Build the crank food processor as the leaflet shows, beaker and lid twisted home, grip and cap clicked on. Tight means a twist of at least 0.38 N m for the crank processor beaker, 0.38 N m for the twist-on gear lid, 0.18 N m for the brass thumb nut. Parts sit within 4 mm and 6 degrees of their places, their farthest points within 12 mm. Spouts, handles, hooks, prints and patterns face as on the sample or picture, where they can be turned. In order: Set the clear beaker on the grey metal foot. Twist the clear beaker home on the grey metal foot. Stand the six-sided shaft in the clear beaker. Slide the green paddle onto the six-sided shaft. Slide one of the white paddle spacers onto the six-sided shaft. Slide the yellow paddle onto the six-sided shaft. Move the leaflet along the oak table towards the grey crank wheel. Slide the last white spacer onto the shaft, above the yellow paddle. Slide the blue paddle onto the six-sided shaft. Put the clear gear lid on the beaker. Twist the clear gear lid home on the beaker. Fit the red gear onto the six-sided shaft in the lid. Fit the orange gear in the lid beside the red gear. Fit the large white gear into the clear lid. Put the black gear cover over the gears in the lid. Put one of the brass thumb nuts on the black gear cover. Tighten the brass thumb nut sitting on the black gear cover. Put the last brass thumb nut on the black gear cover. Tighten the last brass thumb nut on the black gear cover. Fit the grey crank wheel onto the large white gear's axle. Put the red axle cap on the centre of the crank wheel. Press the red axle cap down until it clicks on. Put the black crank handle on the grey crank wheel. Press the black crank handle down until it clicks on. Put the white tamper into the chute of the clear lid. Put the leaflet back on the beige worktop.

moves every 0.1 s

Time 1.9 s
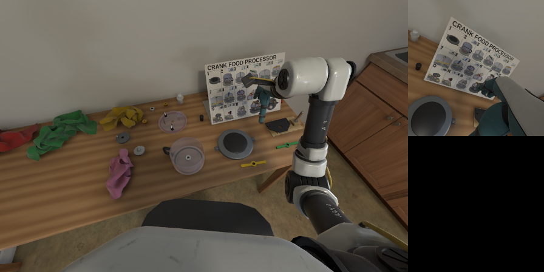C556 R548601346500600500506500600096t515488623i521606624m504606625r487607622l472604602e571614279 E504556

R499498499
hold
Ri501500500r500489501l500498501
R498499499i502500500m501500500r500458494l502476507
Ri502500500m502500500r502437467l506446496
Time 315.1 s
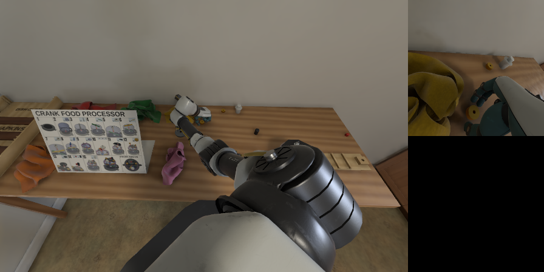C553 R496670402501600500578499563034t515523625i523572626m506571625r490540566l479539560e510616312 E457553

Rt500506500i500494500m500495500
Rt500506500i500494500m500495500
Ri500494500m500495500
Rt500505500i500494500m500495500
Rt500504499i500498500m500499500
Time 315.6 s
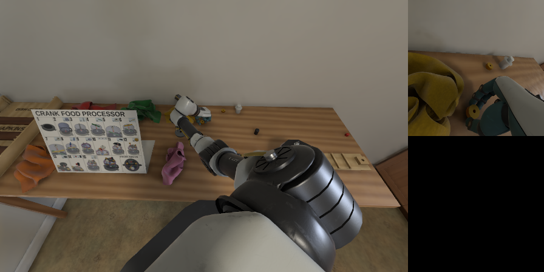C553 R496670402501600500578499563020t515529625i524564626m506564626r490540566l479539560e510616312 E457553

Rt501509498i500497499m500498499r500500498l500500498
Rt501513496i499495498m500497498r500500497l501500497
Rt501512496m500496498r500500497
Rt501512497i499493498m500494498r500500497l501501497
Ri499492498r500500497
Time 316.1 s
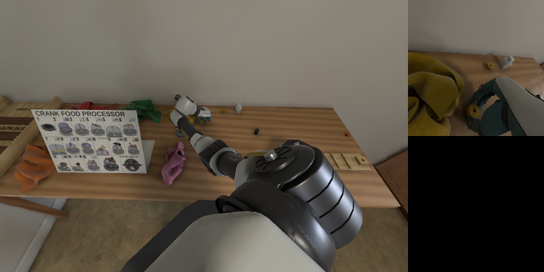C553 R496670402501600500578499563018t515531624i524564626m507564625r490540563l479539557e510616312 E457553

Rr500500497l500500498
Rr500500497l500500498
hold
Rr500501497l500501498
R500489499
R500472499t502513496l500501498
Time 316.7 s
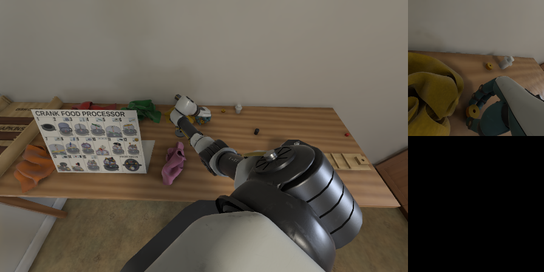C553 R496669402501600500578499563018t515530625i524563626m507564625r490541558l479541553e510616312 E457553

R500460500500498500500r499501498l500501498
R499459501500495500500
R499469501500490500500
R499482501500485500500r500502499
R499491501500481500500
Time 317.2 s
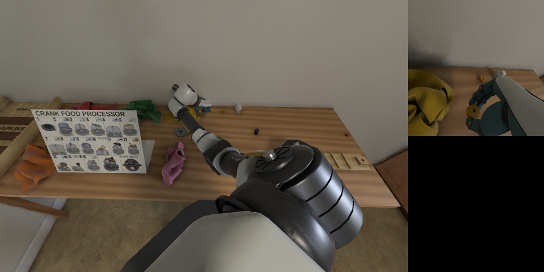C553 R496653403501600500569499573018t515531625i524564626m507564625r490542556l478542551e514617313 E457553

R499494501500480500500
R499493501500480500500
R499494501500481500500
R499495501500482500500
R499495502501485500500
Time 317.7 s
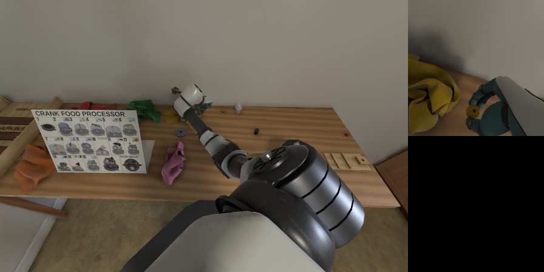C553 R495651404501600500540500592018t515531625i524564626m507564625r490543556l478542551e522619311 E457553

R499495501501489501500
hold
hold
hold
hold
B498499499
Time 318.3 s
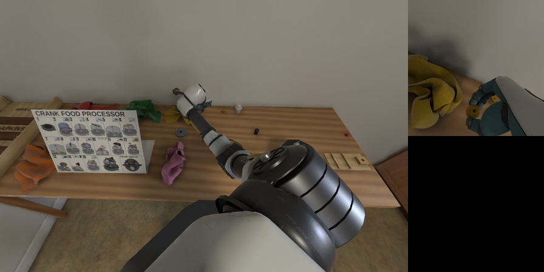C553 R495650405500600501531499595018t515531625i524564626m507564625r490543556l478542551e525619311 E457553

B495497498
R501498498 B491494497
R502498498500500500500 B486491496
B482489495
B479487494
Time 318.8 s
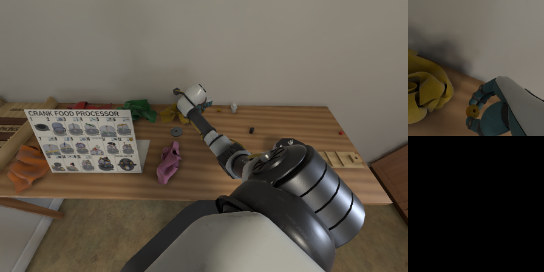C553 R496651405500600501531499595018t515531625i524564626m507564625r490543556l478542551e528619310 E457553

B476485492
B473484491
Rt503512497 B470482491
B467480490
B464478489
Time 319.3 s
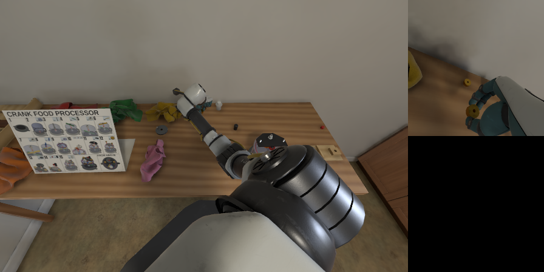C553 R495651405500600500531500595018t516530625i524564626m507563625r490543556l478542551e526619311 E457553

B463477488
B460475487
B458474486
B457474486
Rt500512497 B456474487
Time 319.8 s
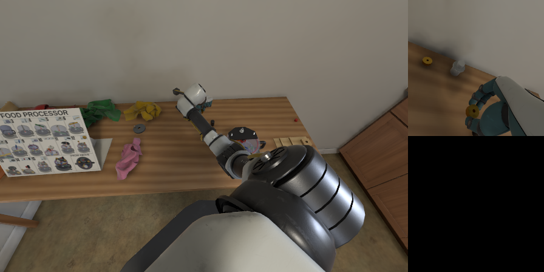C553 R495651405500600500531500595018t517530625i524564626m507563625r490543556l478542551e525619311 E457553

B455473486
B455472486
B455473486
B455473486
B456473486
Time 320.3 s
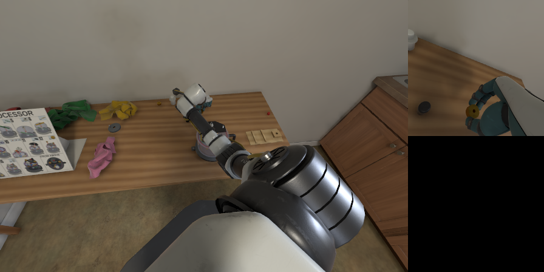C553 R495651405500600500531500595018t516530625i524564626m507563625r490543556l478542551e524619311 E457553

B457474486
B458475487
B461476488
B462476488
B464478488
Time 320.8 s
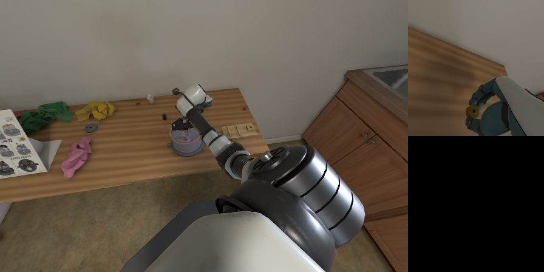C553 R495650405500600501531499595018t516530625i524564626m507563625r490543556l478542551e524619311 E457553

B466480489
B469481490
B473483492
B476485493
B479488494
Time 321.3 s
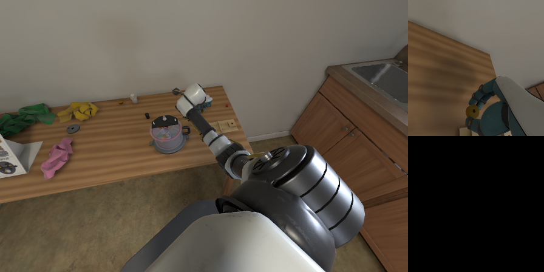C553 R494650405500600501531499595018t516530625i524564626m507563625r490543556l478542551e523619311 E457553

B482489494
B487492495
B491494497
B494496498
hold
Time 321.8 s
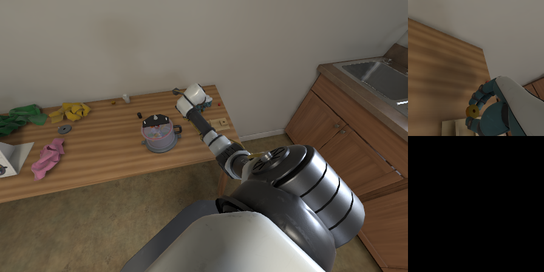C553 R495650405500600501531499595018t516530625i524564626m507563625r490543556l478542551e524619311 E457553

hold
hold
hold
hold
hold
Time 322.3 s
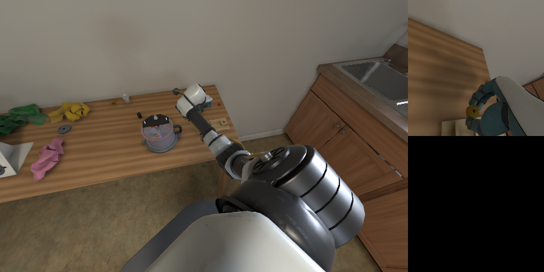C553 R495651405500600500531500595018t516530625i524564626m507563625r490543556l478542551e525619311 E457553

R497496496500494500500
R492494494500488500500
R488492492500483500500
R487491491500481500500
R487491491500480500500
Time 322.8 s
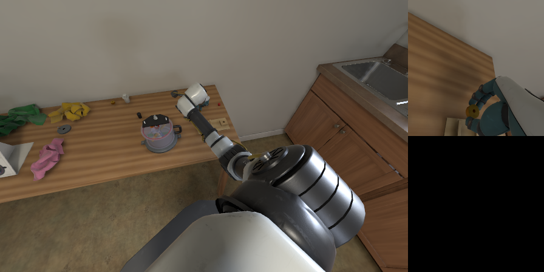C553 R491648403500600500510500600018t516530625i524564626m507563625r490543556l478542551e527620310 E457553

R488492491500481501500
R487491491500480501500
R487491491500480500500
R487491491501481500500
R487492491500480501500
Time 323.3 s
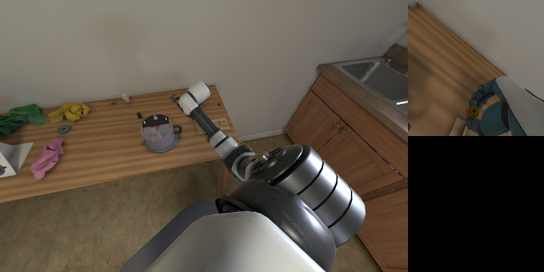C553 R484645399500600501475499597018t516530625i524564626m507563625r490543556l478542551e531621309 E457553

R487491491500480501500
R488491492500481500500
R487491491500481500500t500512497
R487491491500480500500
R487491491500480501500
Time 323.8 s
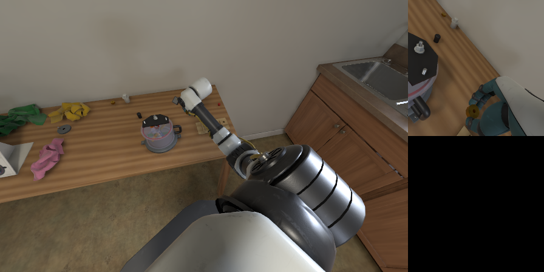C553 R478642395500600500443500582018t515530625i524564626m507563625r490543556l478542551e533619312 E457553

R487491492500480501500
R487490492500480500500
R487490491500480500500t500509498i499494498m500497499
R487491491500481500500r500500501
R487492491500481500500l500500501
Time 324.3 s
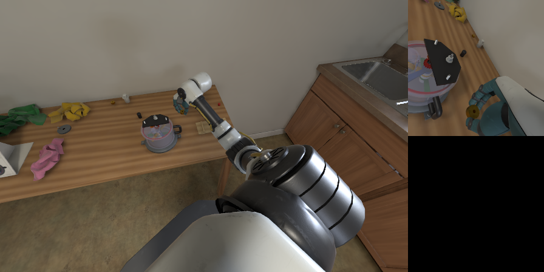C553 R471638391499600500418499557019t515530625i524563626m507563625r490543556l478542551e533616315 E457553

R487491491500480500500t501510498r500499501
R487491491500480501500
R487491491499480501500
R488492491499481500500t502511497l501500500
R487492491500481500500
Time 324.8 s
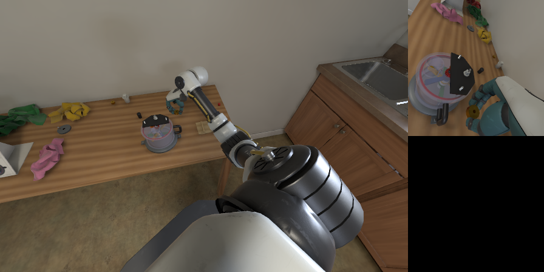C553 R465634387499600499403499525019t514530625i524563625m507563625r490542557l478542552e528613319 E457553

R487492491500480500500
R487492491500480500500m499496498
R487492491500481500500t502511497r500501499
R487492491500481500500l500500499
R488492491500481500500i499493498m500496499
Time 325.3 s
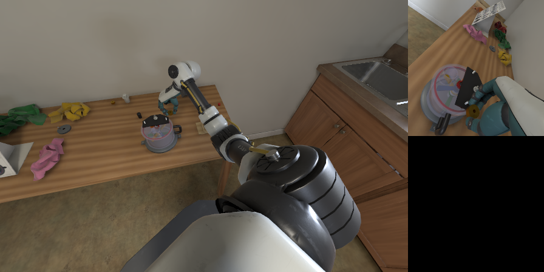C553 R458631383499600499400499490018t515530625i524564626m506563625r490543556l478542551e519608323 E457553

R488492491500480500500
R488494491500481500500t501512497
R489499493500484500500
R492504494500489500500m500495498
R496503496500494500500
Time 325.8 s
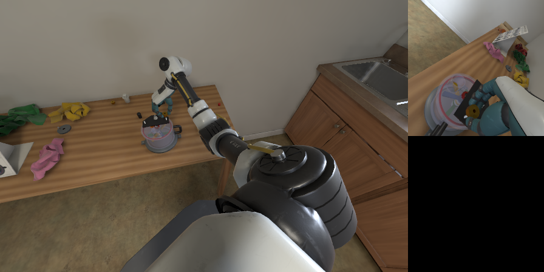C553 R453631380500600499408499461018t515530625i524563626m506564625r490543556l478542551e509603325 E457553

hold
hold
hold
R500499499
R500501501
R500502502
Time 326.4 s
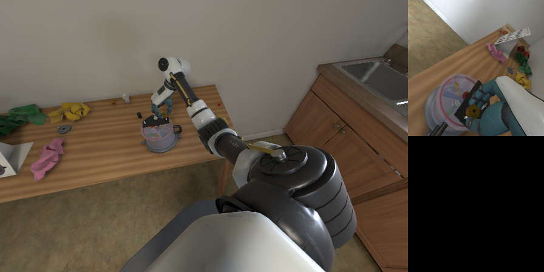C553 R452632380500600499408499460018t515530625i524563626m506563625r490543556l478542551e509603325 E457553

R500502502
R500502501
R500503500
R500504499
R500504499
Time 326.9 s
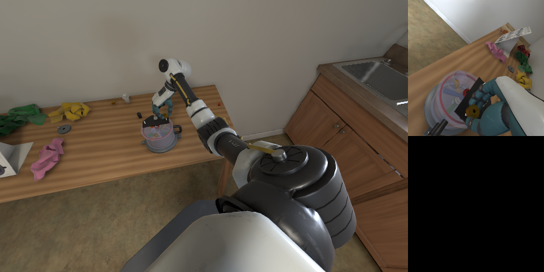C553 R453634381500600499408499460018t515530625i524563626m506563625r490543556l478542551e508603325 E457553

R500503498
R500503498
R500504498
R500504499
R500503498
